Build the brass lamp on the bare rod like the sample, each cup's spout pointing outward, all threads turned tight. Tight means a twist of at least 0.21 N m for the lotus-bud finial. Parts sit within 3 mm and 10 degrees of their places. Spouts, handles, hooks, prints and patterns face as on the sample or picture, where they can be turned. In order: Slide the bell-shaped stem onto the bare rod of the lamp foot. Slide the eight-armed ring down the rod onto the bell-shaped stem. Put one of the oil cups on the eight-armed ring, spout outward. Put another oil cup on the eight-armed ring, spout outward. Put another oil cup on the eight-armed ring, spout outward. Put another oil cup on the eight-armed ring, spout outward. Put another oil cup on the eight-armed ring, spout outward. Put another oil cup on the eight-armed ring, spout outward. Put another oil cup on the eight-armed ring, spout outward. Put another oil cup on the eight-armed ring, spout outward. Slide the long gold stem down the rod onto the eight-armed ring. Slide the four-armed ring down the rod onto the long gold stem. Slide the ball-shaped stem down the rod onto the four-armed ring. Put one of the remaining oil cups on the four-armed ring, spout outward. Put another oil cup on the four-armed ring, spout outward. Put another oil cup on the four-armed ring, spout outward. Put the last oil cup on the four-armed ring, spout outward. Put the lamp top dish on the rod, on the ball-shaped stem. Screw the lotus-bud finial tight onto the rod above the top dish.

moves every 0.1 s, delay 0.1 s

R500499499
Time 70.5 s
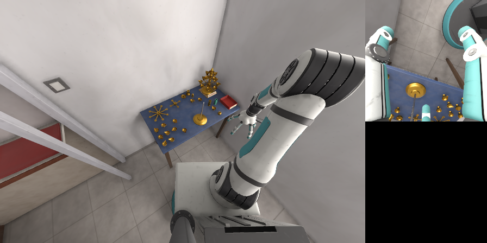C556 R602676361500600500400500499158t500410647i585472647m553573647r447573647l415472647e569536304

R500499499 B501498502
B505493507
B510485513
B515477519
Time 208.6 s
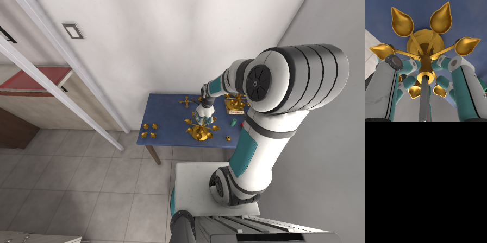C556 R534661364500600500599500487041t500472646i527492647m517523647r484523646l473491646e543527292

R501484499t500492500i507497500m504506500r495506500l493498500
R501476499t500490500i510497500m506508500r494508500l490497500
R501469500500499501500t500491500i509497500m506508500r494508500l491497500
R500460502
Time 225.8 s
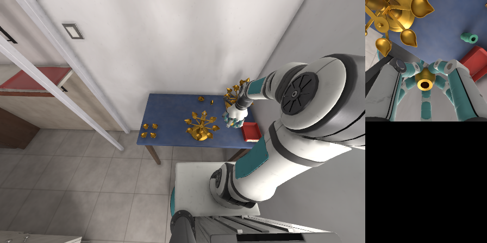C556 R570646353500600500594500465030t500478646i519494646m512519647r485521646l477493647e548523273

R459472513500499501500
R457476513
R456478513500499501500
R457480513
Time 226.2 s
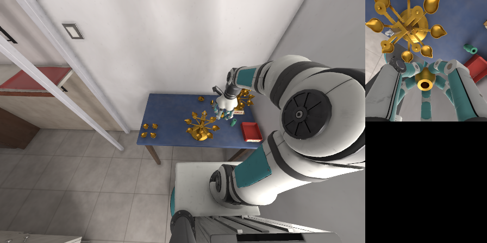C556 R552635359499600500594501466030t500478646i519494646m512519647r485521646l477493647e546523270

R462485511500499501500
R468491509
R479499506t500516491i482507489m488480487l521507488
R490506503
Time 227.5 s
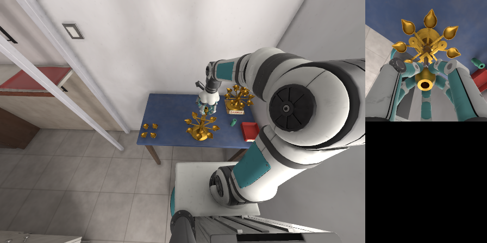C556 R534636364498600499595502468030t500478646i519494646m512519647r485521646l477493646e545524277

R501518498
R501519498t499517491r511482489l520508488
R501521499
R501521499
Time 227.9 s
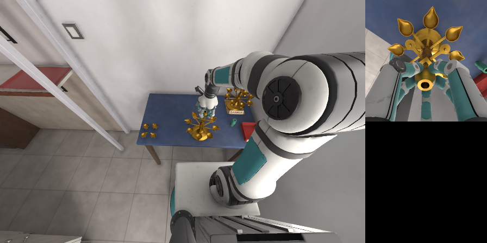C556 R534646364498600499595502468030t500478646i519494646m512519647r485521646l477493646e544525282

R501516499
R501510499t499517491i483508490
R501504499
hold
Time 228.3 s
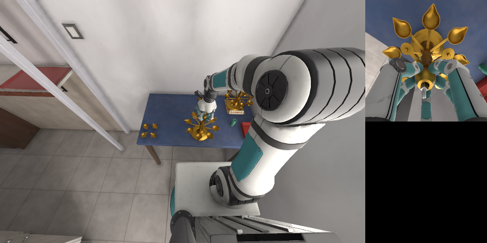C556 R534651364498600499595502468030t500478646i520494646m512519647r485521646l477493646e544525285

hold
R501500499t500509496i491504495m494490494r506490495l510504495
Rt500500499i499500500m500499500r500499500l501500500
Rt500499500i501500500m500501500r500501500l499500500
hold
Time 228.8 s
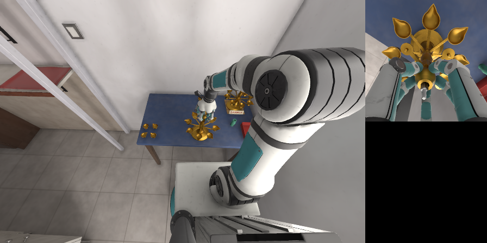C556 R534651364498600499595502468034t500476647i521493647m513520647r485522647l475493647e544525285

Rt500500499i501500500m500500499r500500499
Rt500499500m501500500r499500500l499500500
Rt500495500i505499500m503504500r497503500l496498500
Rt500491500i509497499m507507499r494506499l492497499
Rt500493500i508497500m505505500r496505500l495498500
Rt500497500m503503500r498502500l498499500
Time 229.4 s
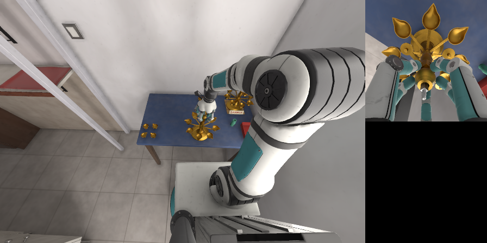C556 R534651364498600499595502468046t500469646i527492646m517525646r481526646l470491646e544525285

Rr501499500
Rr501498500
R501497499
R501494499
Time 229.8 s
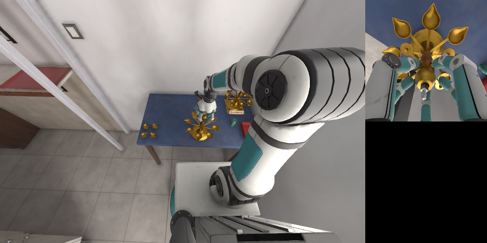C556 R534651364498600499595502468048t500468646i530490647m519526647r481526646l469490647e544525285

R501493499
R501493499
R501494499
hold
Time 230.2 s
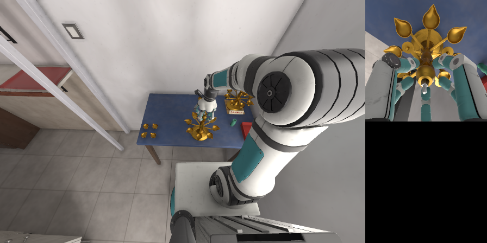C556 R534648364498600499595502468048t500468646i530490647m519526647r481526646l469490647e544525283

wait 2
Rt500497501i505499501m502502501r499503501l496498502
Rt500483505i517495504m510513504r490514505l482494504
Rt500467505i555482499m520527504r479530505l454485502
Rt500453500i564479491m529539500r474536501l436479490
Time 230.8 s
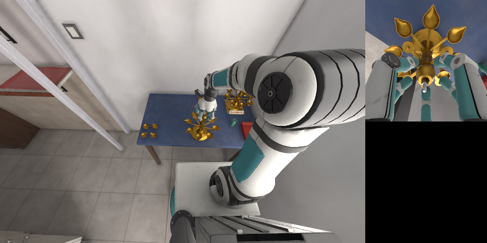C556 R534648364498600499595502468068t500457650i541487650m524534650r475534650l458487650e544525283

Rt500460496i554482484m523531497r476533496l445482484
Rt500476495m515521495r485521495
Rt500490497i513496492
Ri511496491m503505498l489496491
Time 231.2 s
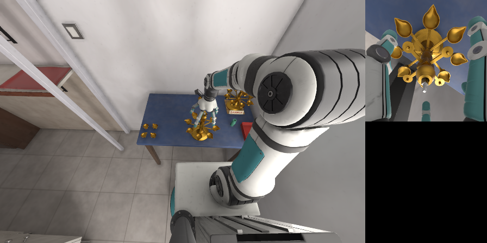C556 R534648364498600499595502468158t500412648i603466637m551570648r449571648l397467637e544525283

Rr499501499l491497493
R496499500500499500500t500508500m498498500r501498500
R489498501499497499500t500512500i503499497m496494500r504495500
R479498503499494499500t500511500m495492500r505492500
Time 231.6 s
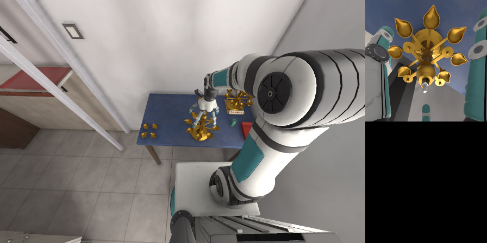C556 R532648364498600498595501469157t500415647i610464632m551571647r448571647l387463629e543525284

R468500505499491500500t500508499m494492499r506492499
R462502506498488500500t500506499m494492499r506492499
R459504506498487500500t500505500m494492500r506492500
R459506506498488500500t500505500m494492500r506492500
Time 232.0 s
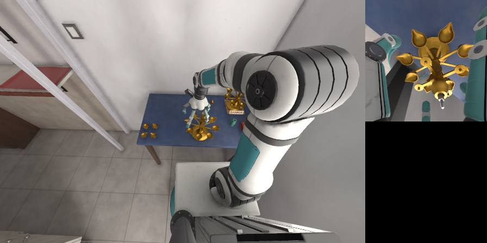C556 R518649367500600496599499484132t500426646i610464632m543560646r456560647l387463629e539527290

R460509505498488500500t500506500m494491500r506491500
R460511506498487501500t500507500m493491500r506491500
R460512506498487501500t500507500m493490500r506491500
R461514505498488501500t500507500m493490500r507491500
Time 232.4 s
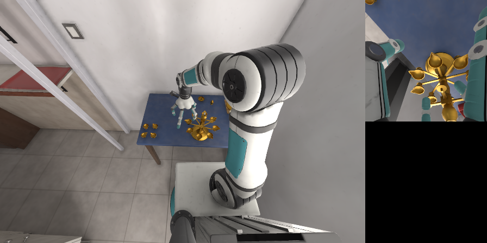C556 R499653370501600492600499503110t500434647i610464632m536549647r463550647l387463629e530532300

R462516505498488501500t500507500m493490500r507491500
R463517505498488501500t500508500m493491500r507491500
R463518505498488501500t500508500m497496500r503496500
R464520505498488502500t500509500m497496500r503496500
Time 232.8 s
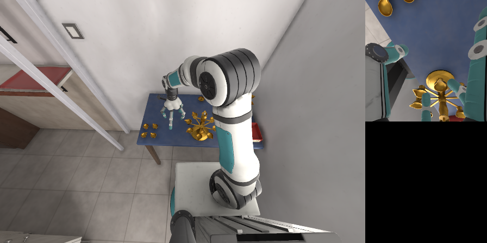C556 R482661372503599489598500522086t500443647i610464632m528538647r471540647l387463629e520540308

R464520505498488502500t500510500r502497500
R464520505498487501500t500501500
R464521505498487501500t500506499i501500499m496495499r505493499l501500501
R465522505498488502500t500503500i503499497m500499500r501499500l500500499
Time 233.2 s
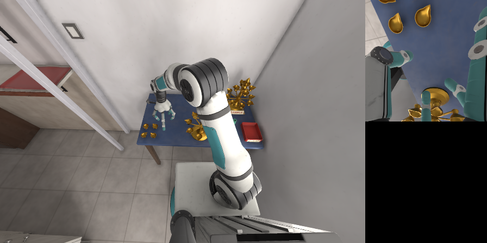C556 R466670375504599486591502540076t500451647i610464632m526535647r474536647l387463629e509551316

R466523505498488502500m499499499r501498499
R469525503498488502500t500502500m502502500r499502500
R473527501498489502500i504499496l498499498
R481525500498491502500t500501500i503499497l498499498
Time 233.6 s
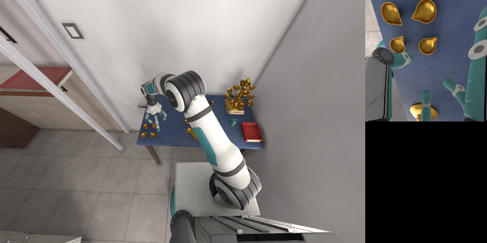C556 R451682377505598483582506556071t500455646i610464631m525534646r475534646l391464632e500564322

R490520498499493501500r499501500
R498512498499496501500l496499496
R501504499500498501500
R501500499
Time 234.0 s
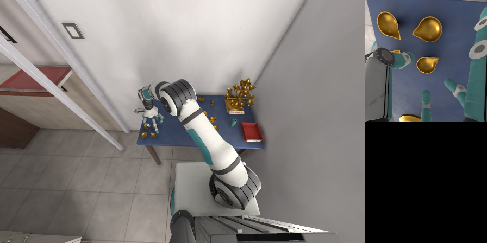C556 R447690376506598481577508564072t500456646i611464631m526535646r474536646l390464632e497570323

hold
hold
R501501499502499501500t500503500i502500498m498498500r502497500l497499497
R501504497504497502500t500505500m497497500r503496500
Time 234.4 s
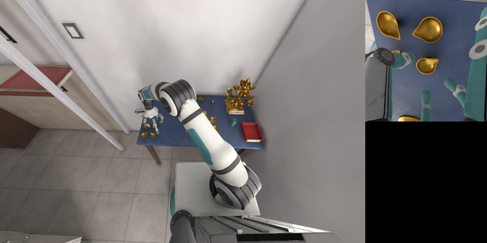C556 R447690376505598482576508564072t500456646i611464631m526535646r474536646l390464632e497569323

R502507495507494503500
R502509494510493503500t500505500m498497500r503496500
R501510495510493504500t500505500m498497500r503496500
R501511496508494503500t500505500m498497500r503496500
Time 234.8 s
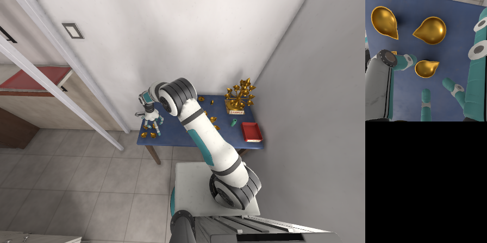C556 R447694375502600494570503571061t500462646i610465632m523532646r478531646l390464632e497565320

R502511497505496502500t500505500m498497500r503496500
R501510498t500505500m498497500r503496500
Rt500505500m498497500r503496500
R501501499t500505500m498497500r503496500
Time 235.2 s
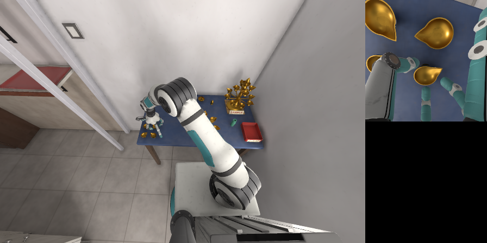C556 R447699375500600500566500575050t500469646i610465632m520528646r481526647l390464632e496565320

Rt500505500m498497500r503496500
Rt500505500m498497500r503496500
Rt500505500m498497500r503496500
Rt500499500m498497501r500499500
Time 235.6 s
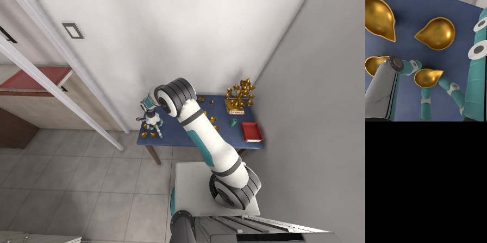C556 R447699375500600500567500575040t500475647i610465632m518525646r484522647l390464632e496565320

Rt500498500m498497501r499501500
Rm497496500
Rm496495500
Rm498497500
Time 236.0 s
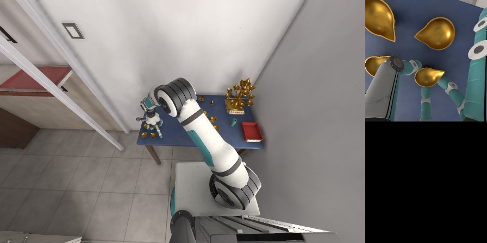C556 R447699375500600500567500575039t500473647i610465632m516522647r484522647l390464632e496565320

R501497499t500505498i502499498m499497498r502497498l498500498
R501492499t500506497i499500501m498497497r503495498l501501501
R503485499500501500500t500505498i497501503l504501503
R509477499500504500500t500506498i495501504m497496498r504495498l504501504
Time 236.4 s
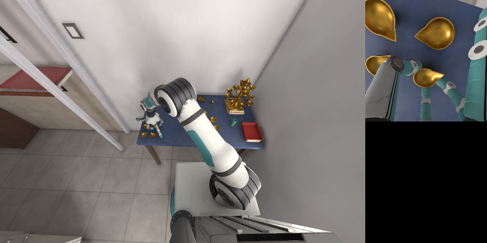C556 R447697374500600500567500575035t500475646i609465633m514520646r484521646l392465633e497563319

R517473500500507500500t500506498i494502505r504495498l504501503
R528469500500510500500t500508497i494502504m496495498r505494497l503501502
R536467500500511500500t500509496i495502504r505493497l504501503
R540467500500512500500t500509496i496501503m495494497l505502504
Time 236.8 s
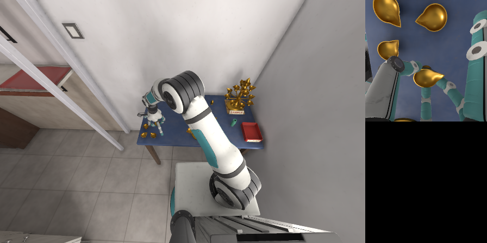C556 R456685375500600500575500566034t500475646i602467638m514520646r485521646l398467638e506552315

R541468500500512500500t500510495i495502503m495493496r506492496
R542469500500512500500i498500501l501500501
R542468500500512499500t500509496i499500500
R542468500500512499500i497501502
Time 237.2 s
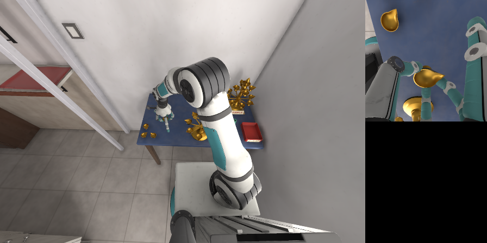C556 R474671375499600500586501551033t500476646i598468641m514519646r485521646l401468641e518541309

R541468501500512500500
R542469500500512500500
R542470500500512499500
R543471500500512499500
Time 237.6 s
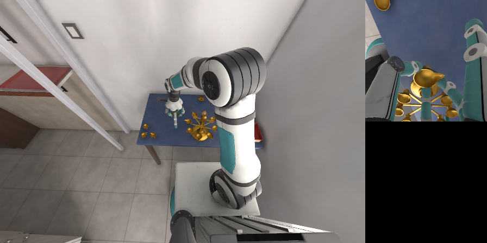C556 R492658375499600501594501534033t500476646i595469643m514519646r485521646l402468641e529533301

R544472501500512500500m495494497
R546474500499512500500
R547477500499512499500
R548482501500512499500
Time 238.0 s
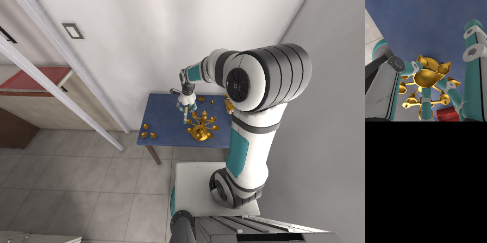C556 R511646376499600500599501516033t500476646i595469643m514519646r485521646l402468641e538528293

R549487500500512500500
R546492500500511500500
R540495500500509499500
R528501500500507499500
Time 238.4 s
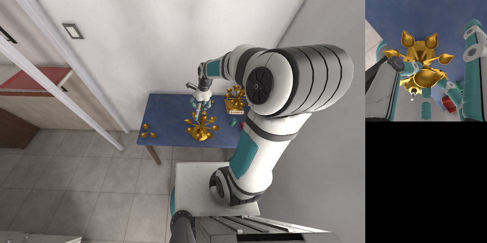C556 R532642377499600500600501499033t500476646i595469643m514519646r485521646l402468641e543527289

R516505500500505499500
R507504499m494495497r507492495
hold
hold
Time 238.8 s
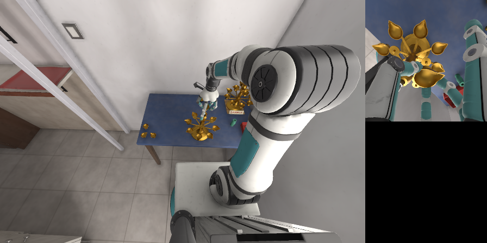C556 R538643377500600500600500493033t500476646i595469643m514520646r485521646l402468641e544527290

R501503499500497500500
R501508499499494500500
R501512499499492500500
R501512500499492500500
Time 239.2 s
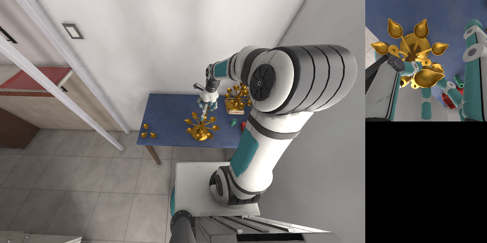C556 R538646377500600499600500499033t500476646i595469643m514520646r485521646l402468641e544528293

R501511499499495500500
R501509499500497500500
R501507499
R501506499
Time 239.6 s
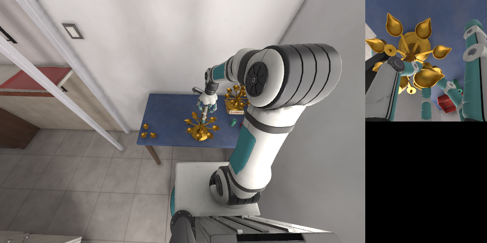C556 R538651377500600498600500506033t500476646i595469643m514520646r485521646l402468641e544529295

hold
hold
R501499499
hold
Rt500507497m496496498r505494497
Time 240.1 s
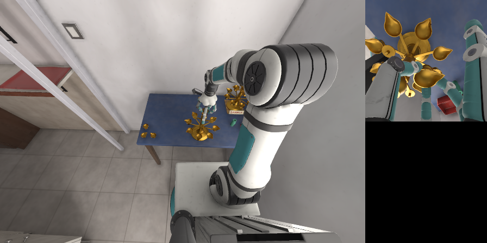C556 R538652377500600498600500506033t500476646i595469643m514520646r485521646l402468641e544529296

Rt500502499m499499499r502498499l499500500
Rt500499500m500501500r500501500
hold
Rt500499500m500501500r499500500
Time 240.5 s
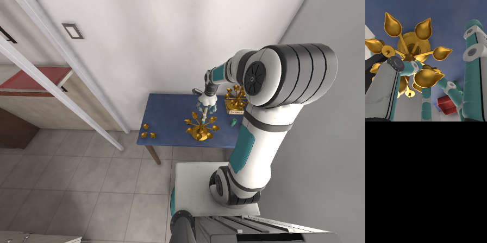C556 R538652377500600498600500506036t500474646i595469643m515521646r485522646l402468641e544529296

Rm500501500r499501500l501500501
Rt500497500m502502500r498502500
Rt500493500i506498496m504506500r496505500l496499497
Rt500490500i510497493m506508500r494508500l493498495
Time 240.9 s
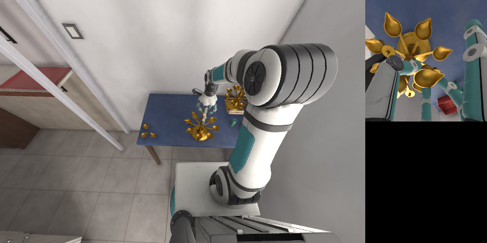C556 R538652377500600498600500506040t500472646i595469643m516522646r483524646l401468641e544529296

Ri510497493m505507500r496506500l491497493
Ri509497493l493498495
Rt500498500i509497493r499501500l496499496
Ri507498494l496499496
